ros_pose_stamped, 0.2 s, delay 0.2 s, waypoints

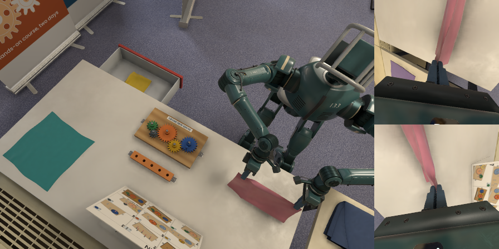R 566 -134 930, 47 0 -88, 88 -2 47, 4. L 563 113 928, 47 -1 -88, -88 1 -47, 2. Base. Camera 934 -277 1955, -40 -17 -90, -51 86 6
right_pose: {position: {x: 0.5656, y: -0.1343, z: 0.9299}, orientation: {x: 0.692, y: 0.679, z: 0.173, w: 0.173}}
right_gripper: {position: 0.0036}
left_pose: {position: {x: 0.5634, y: 0.1128, z: 0.9284}, orientation: {x: -0.682, y: 0.690, z: -0.174, w: 0.168}}
left_gripper: {position: 0.0023}
base: {forward: 0.0000, left: 0.0000, turn_left: 0.000}

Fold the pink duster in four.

right_pose: {position: {x: 0.5476, y: -0.1333, z: 0.9099}, orientation: {x: 0.692, y: 0.679, z: 0.173, w: 0.175}}
right_gripper: {position: 0.0057}
left_pose: {position: {x: 0.5454, y: 0.1138, z: 0.9084}, orientation: {x: -0.681, y: 0.690, z: -0.175, w: 0.171}}
left_gripper: {position: 0.0000}
base: {forward: -0.0003, left: 0.0000, turn_left: 0.000}
